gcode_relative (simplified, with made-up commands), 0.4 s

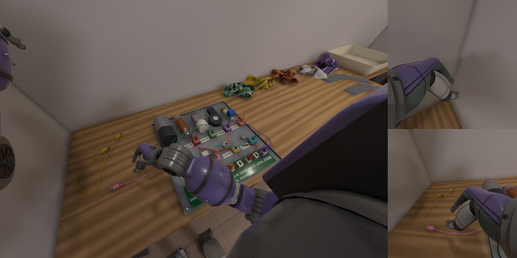R 381 60 958, 9 67 -74, 99 -13 0, 13, tips 15 27 124, 15 67 125, 6 43 74, -10 40 66. L 700 226 1284, 66 -16 -73, -24 -97 0, 13, tips 15 -27 125, 15 -66 125, 6 -43 74, -10 -40 66. Base. Head -28 50. Camera 96 -35 1409, 57 -30 -76, -47 -88 0

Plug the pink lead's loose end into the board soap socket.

T1 G91 G1 X0.3 Y44.0 Z-57.7 A0.2 B0.0 C-0.3 S13.3
T2 G91 G1 X0.0 Y0.0 Z0.0 A0.0 B0.0 C0.0 S13.0
